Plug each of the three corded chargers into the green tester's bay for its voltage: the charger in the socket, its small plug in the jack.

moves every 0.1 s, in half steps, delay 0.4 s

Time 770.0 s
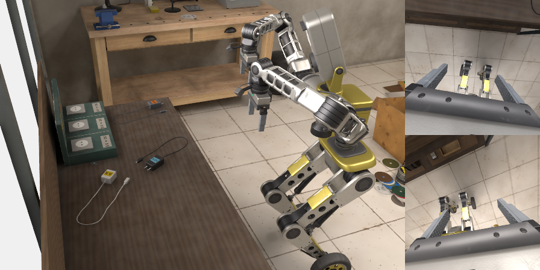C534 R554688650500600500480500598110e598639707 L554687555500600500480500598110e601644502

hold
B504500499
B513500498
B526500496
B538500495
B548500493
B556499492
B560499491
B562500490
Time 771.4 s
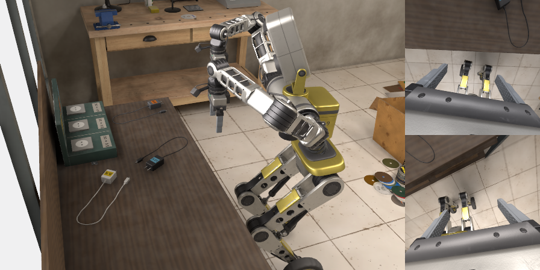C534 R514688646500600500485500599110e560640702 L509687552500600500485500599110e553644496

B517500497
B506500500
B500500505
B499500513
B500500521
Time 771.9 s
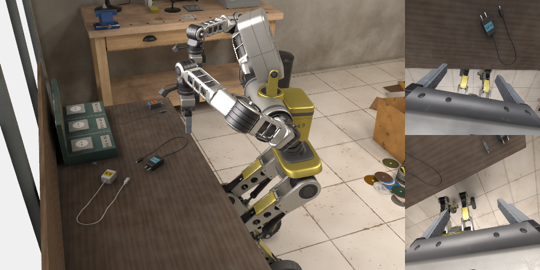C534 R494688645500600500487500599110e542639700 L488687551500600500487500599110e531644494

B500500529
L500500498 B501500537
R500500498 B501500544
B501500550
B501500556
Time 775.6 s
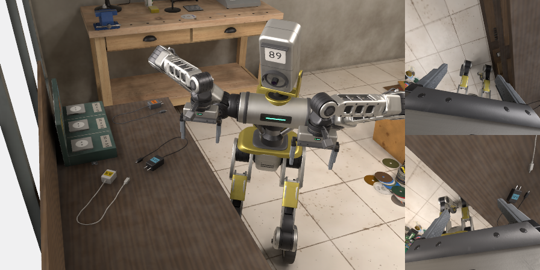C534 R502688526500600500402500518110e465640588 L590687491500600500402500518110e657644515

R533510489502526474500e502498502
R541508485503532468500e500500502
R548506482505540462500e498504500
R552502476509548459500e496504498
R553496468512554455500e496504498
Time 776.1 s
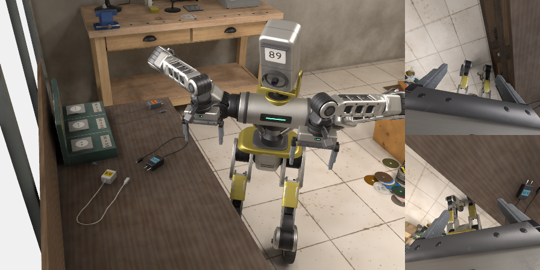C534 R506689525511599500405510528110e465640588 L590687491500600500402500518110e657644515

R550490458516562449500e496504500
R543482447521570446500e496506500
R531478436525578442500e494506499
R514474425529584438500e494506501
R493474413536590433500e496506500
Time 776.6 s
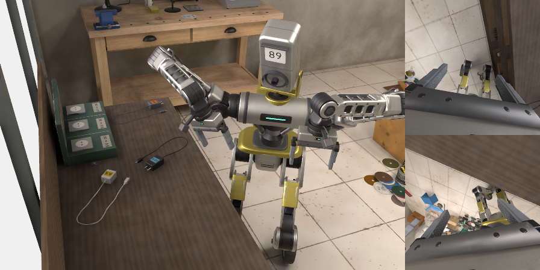C534 R520690519545589495433537564110e465640587 L590687491500600500402500518110e657644515

R468480403542598429500e496508500
R438490398546602428500e494508499
R408502400546606426500e494506501
R377522409549612422500e494506501
R350546427551616420500
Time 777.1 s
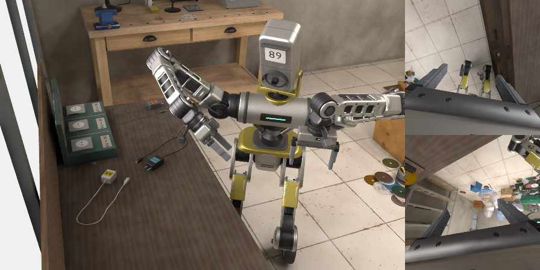C534 R524684497574554461532523592110e464642587 L590687491500600500402500518110e657644515

R329570452549618420500
R317584483545622421500
R311574506534622429500
R316532517519614441500e498506506
R330488522506606452500e495508508
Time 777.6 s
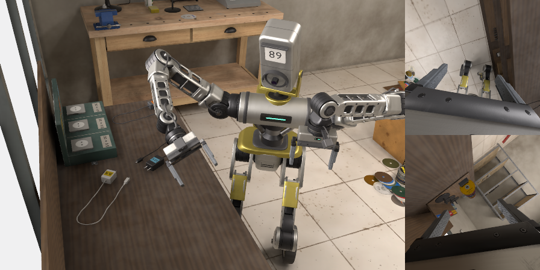C534 R492690474538538416581443511110e462644587 L590687491500600500402500518110e657644515

R349466531500598458500e493510509
R370468547500590458500e491512511
R394482563502584452500e491512509
R420496574504580450500e493512507
R439510579508574453500e494512503
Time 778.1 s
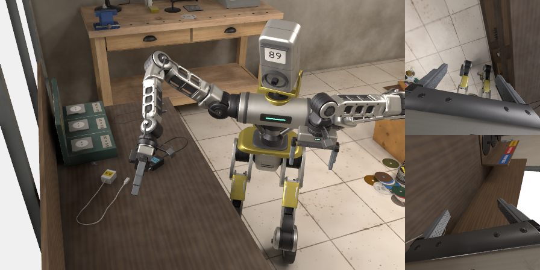C534 R443699477471553420502417444110e460646589 L590687491500600500402500518110e657644515

R453520584514568455500e494512501
R465526587516564457500e492512499
R479528585516560457500e492512499
R493522578515554459500e494510499
R506516571517546463500e494510498
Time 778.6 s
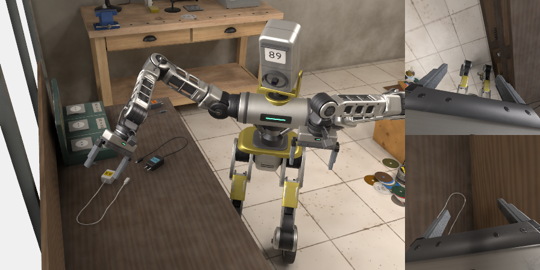C534 R419699496451576457430436468110e458650591 L590687491500600500402500518110e657644515

R513512563517540465500e494510498
R518508554515534467500e496508500
R520504546512530471500e496508500
R519500540512524475500
R517498532510520479500
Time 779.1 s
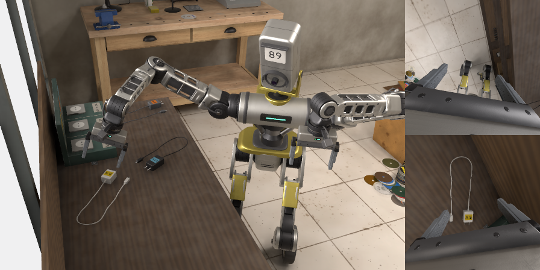C534 R417705518472595491404472505110e456653591 L590687491500600500402500518110e657644515

R516498525507516483500
R512498519505512486500
R507498513505508490500
R503498506
R502498502500500498500
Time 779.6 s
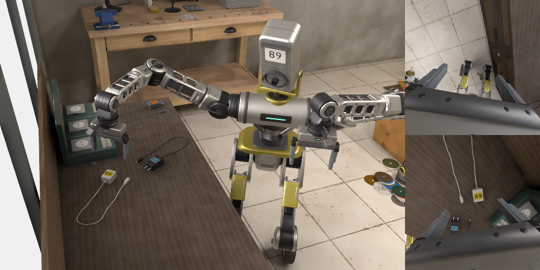C534 R422705529496600505404495528110e455654591 L590687491500600500402500518110e657644515

hold
hold
R500502500502500500484
R494508499504500498500
R488516497508500497465
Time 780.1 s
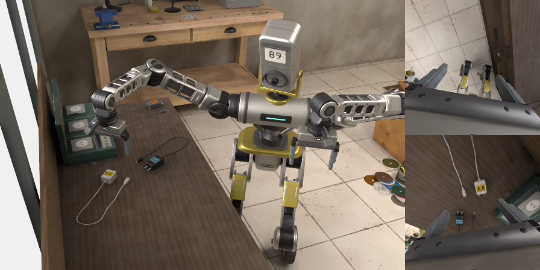C534 R424705532503600508405500532110e455655591 L590687491500600500402500518110e657644515

R476528496516500495500
R466538497525500494495
R464546499529500490500e510516401
R468548499529500490500e515528391
R476548498529500492500e515548395
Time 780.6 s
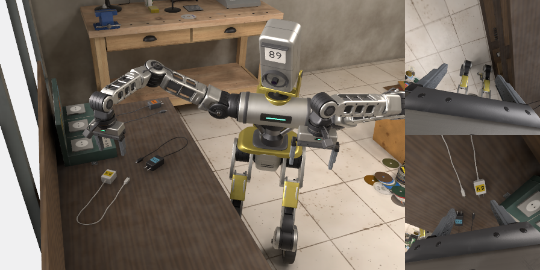C534 R422708532505599513405500532073e455655585 L590687491500600500402500518110e657644515

R484548501529500492500
R492540505523500492500e516566429
R498526506514500495500e516540451
R500510500e512516475
R500504500
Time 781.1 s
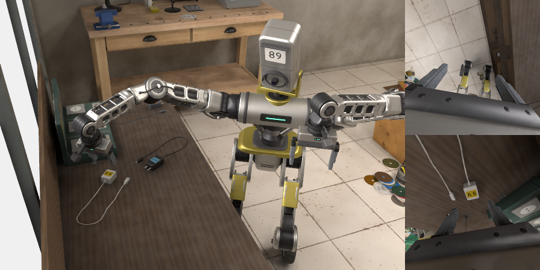C534 R413720531513591539405500533068e459666557 L590687491500600500402500518110e657644515

hold
hold
hold
hold
R502510500
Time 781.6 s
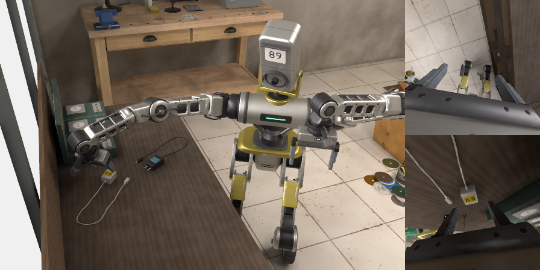C534 R413725532516587547405500532068e461671550 L590687491500600500402500518110e657644515

R506522502502498500500
R508534505
R509544507500498500500e491496517
R507544509
R503540508
R503528506
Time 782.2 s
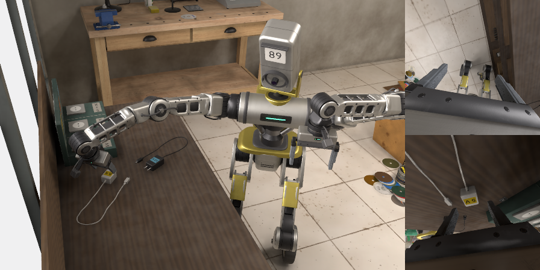C534 R414728532516586548405499532068e461670551 L590687491500600500402500518110e657644515

R502518504
R500508502
hold
hold
R500500500500500500460
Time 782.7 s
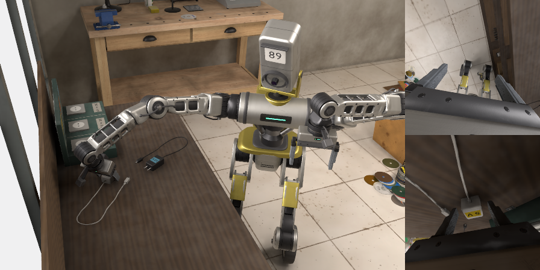C534 R415738534515586548405500531068e459671554 L590687491500600500402500518110e657644515

R500500500500500500460
R500500500500500500460
R500500500500500500490
R500500500500500500490
R500500500500500500490
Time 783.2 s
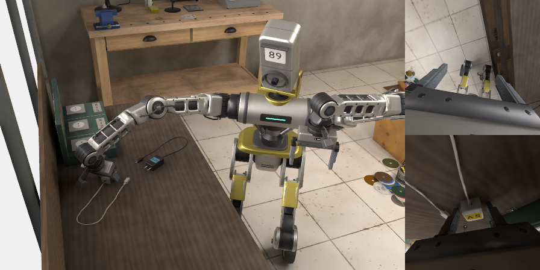C534 R415739534515586548405500531039e459671554 L590687491500600500402500518110e657644515

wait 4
R500492500496502502500
R500482498492504503500
R500466498486508505500
R498454500479514506500
R496450506475516510500
R493452513475516512500
R490458521475518512500e499456586
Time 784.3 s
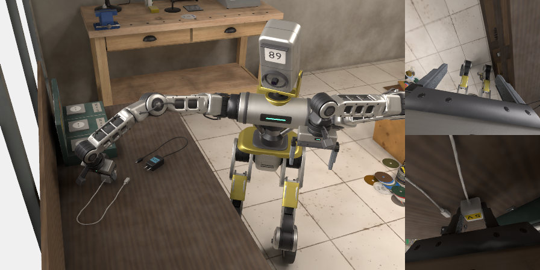C534 R415736534515589544406499533039e458666558 L590687491500600500402500518110e657644515

R488464527473518514500e500462590
R488466529473518516500e504468593
R488466529475516516500e513472589
R488464529475516516500
R485464531474518518500
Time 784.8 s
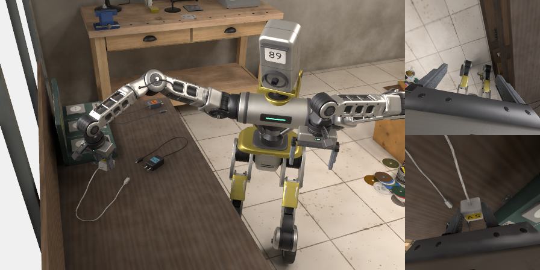C534 R413724538510598519412499548039e457653581 L590687491500600500402500518110e657644515

R481466531476518518500
R477468530476518520500
R470474528476518520500
R460480525478518520500
R452488522480518522500
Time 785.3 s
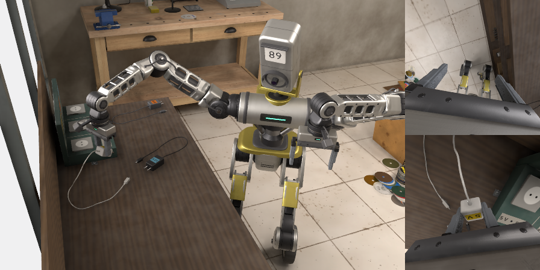C534 R410715546494600494422499562039e462646603 L590687491500600500402500518110e657644515

R450490520480518524500e516494527
R448488520480518524500e516494521
R448488522480516524500e514496519
R452494524482518525500
R458498527484518527500
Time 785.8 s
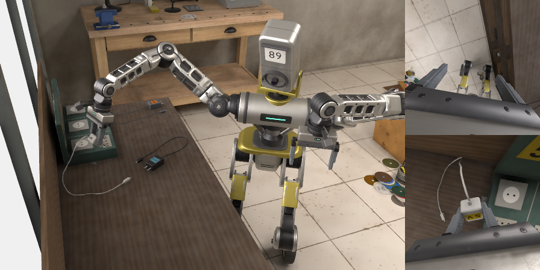C534 R399710553472593476434499575039e467644615 L590687491500600500402500518110e657644515

R465504529484518527500
R471508532484518527500
R479510530486516525500
R486512527488514521500
R488512525490512521500e510450378
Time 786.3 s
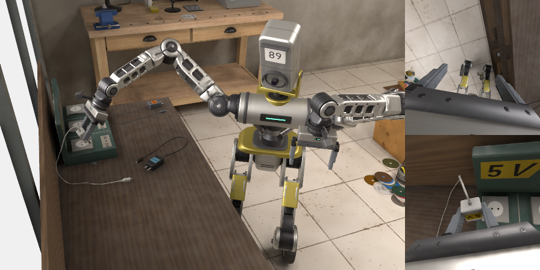C534 R386708560446578468448499585039e471642619 L590687491500600500402500518110e657644515

R486510525490512521500e501472372
R484504525490512521500e494494401
R488502519493510515500
R495502512497506510500
R500502504
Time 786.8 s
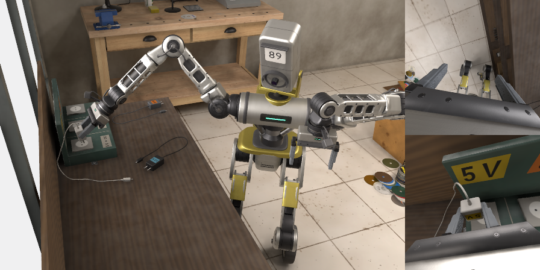C534 R381712568426560469460499592039e474631595 L590687491500600500402500518110e657644515

hold
hold
R500502500
R500510502
R500518502498498500500
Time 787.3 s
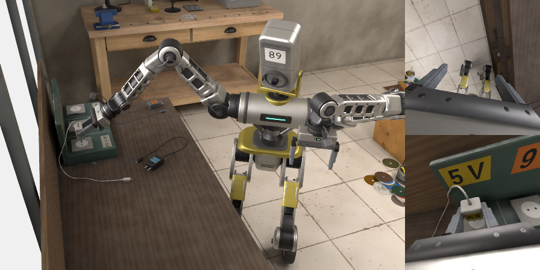C534 R379712572419551471466500594039e473632586 L590687491500600500402500518110e657644515

R498522500
R500524500
R500524500
R500526500
R500530500
R498540500
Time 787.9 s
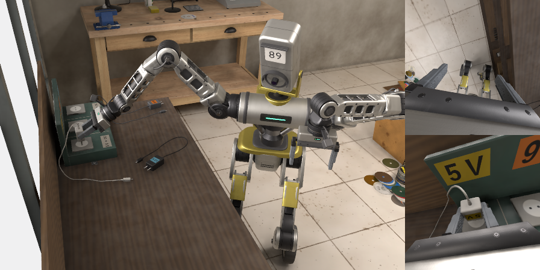C534 R379716572419551470465501594039e471634586 L590687491500600500402500518110e657644515

R498538500502500496500
R498546500503500492500
R498552500
R498556500503500490500
R498550500
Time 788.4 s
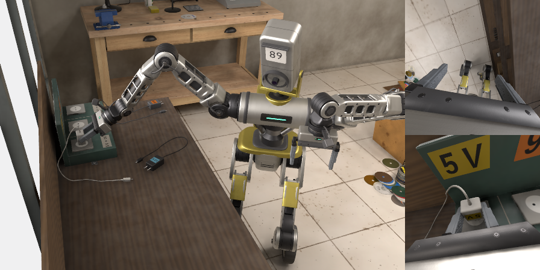C534 R379719572418549470466500594039e468637584 L591687491500600500402500518110e657644515

R498552500
R498554500
R498556500
hold
hold
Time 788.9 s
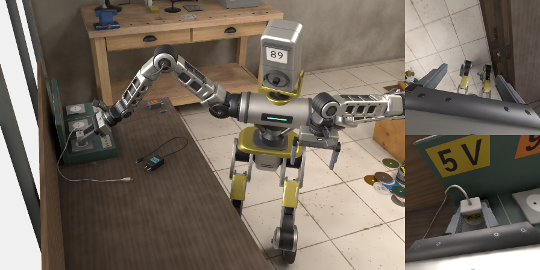C534 R379721572418548470466500594039e467638584 L591687491499600500402499518110e657644515

R498532500503500488500
R498512500503500488523
R498506500
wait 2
R502500500
hold
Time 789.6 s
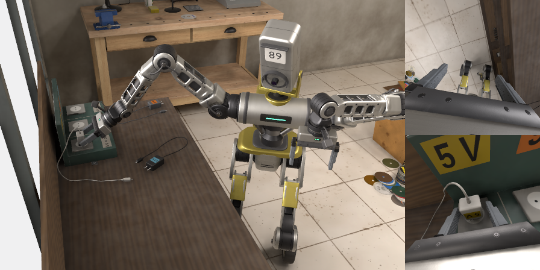C534 R379722572420552471466500594062e468637585 L590687491500600500402500518110e657644515

hold
R510496503502498496500
R522490506503498490500
R539482513505498482500
R553478516510496477500
R557480513512498473500
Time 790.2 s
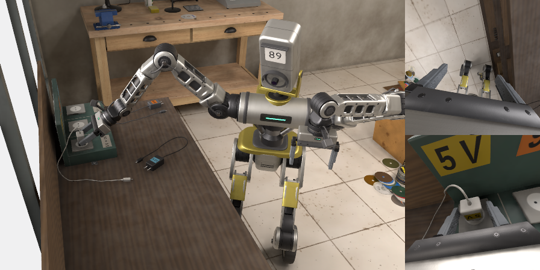C534 R380721572421553471465500594062e469635587 L590687491500600500402500518110e657644515

R554486505513500469497
R545494488513504467500e514522601
R538502475513506467497
R537510463513508465500e479520506
R535512461513510465496e470528503
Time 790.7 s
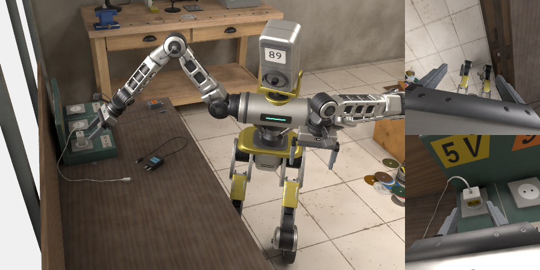C534 R392716575434570474464500593061e480630611 L590687491500600500402500518110e657644515

R535510461513510465500e462534501
R535508461511510465495e461532489
R535508461509508465500
R535508461509508465495
R536508459509508465500
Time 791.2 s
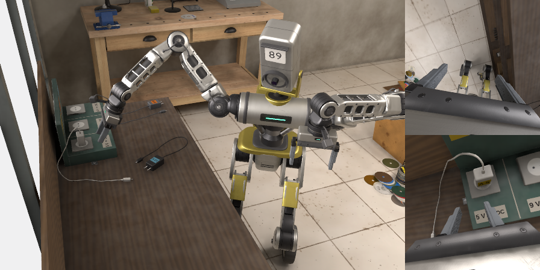C534 R402717568456588486470500595052e476635615 L590687491500600500402500518110e657644515

R536508459509508465495
R536506459509508465500
R536506459507508466500
R534506459505508466500
R534504459505510464500
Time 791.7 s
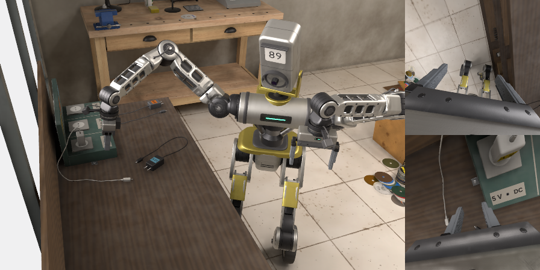C534 R412719556490600498478500598037e464644606 L590687491500600500402500518110e657644515

R534502459505510464500e476532446
R534502457505508464500
R534506459505508466500
R529512464503508470500e481544462
R522522472500506478500e484542475
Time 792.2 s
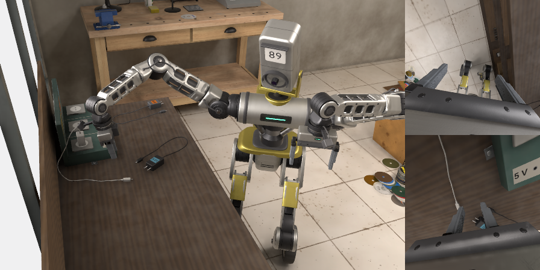C534 R421720545521598503486500599037e457652595 L590687491500600500402500518110e657644515

R514532481501506484500e490536481
R507530491e491528489
R502522496e494518501
R500512500498500500500e496510504
hold
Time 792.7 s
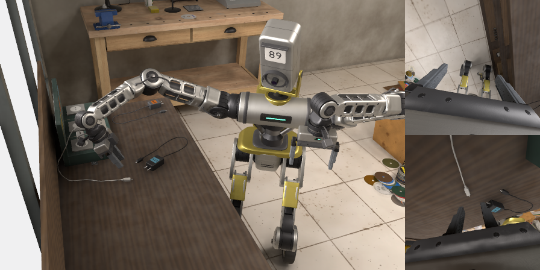C534 R429724534550587503494500600037e452664582 L590687491500600500402500518110e657644515

R500502500
hold
hold
R502506498500498500500
R504516496500496500500
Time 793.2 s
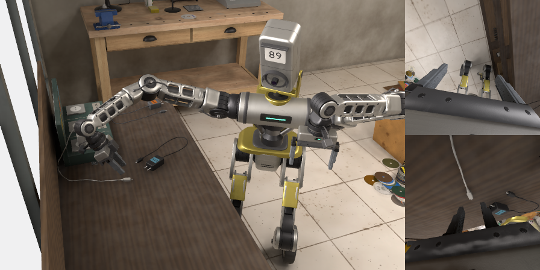C534 R430728534552586503495500600037e451666582 L590687491500600500402500518110e657644515

R506526497500494500500
R508536497500494500500
R510538499500496500500
R508534501500498500500
R506524501e496514506
